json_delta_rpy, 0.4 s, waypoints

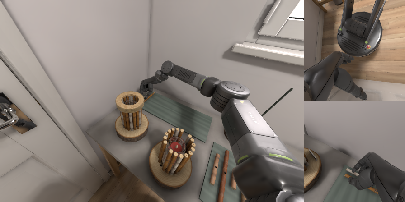R 652 -237 856, -18 26 -95, 81 59 1, 6, tips 15 31 124, 15 62 126, 6 43 74, -10 40 66, -21 39 59. L 220 262 639, 16 45 -88, 38 79 48, 96, tips 15 12 123, 21 -106 124, 4 -106 125, -13 -107 122, -28 -104 102. Base. Head -24 32. Camera 158 -37 1271, 67 -35 -65, -40 -91 7

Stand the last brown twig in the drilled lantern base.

{"right": {"position": {"x": 9.9, "y": 0.6, "z": -32.0}, "rotation": {"roll": -0.1, "pitch": 0.6, "yaw": -1.8}, "thumb": {"thumb_x": 0.1, "thumb_y": 0.1, "thumb_z": 0.1}, "index": {"index_x": -0.2, "index_y": -0.1, "index_z": 0.0}, "middle": {"middle_x": -0.1, "middle_y": 0.0, "middle_z": -0.2}, "ring": {"ring_x": 0.0, "ring_y": 0.0, "ring_z": -0.5}, "little": {"little_x": 0.6, "little_y": 0.1, "little_z": -0.7}}, "left": {"position": {"x": 0.0, "y": -0.4, "z": 0.2}}, "base": {"forward": -0.2, "left": 0.0, "turn_left": 0.0}}
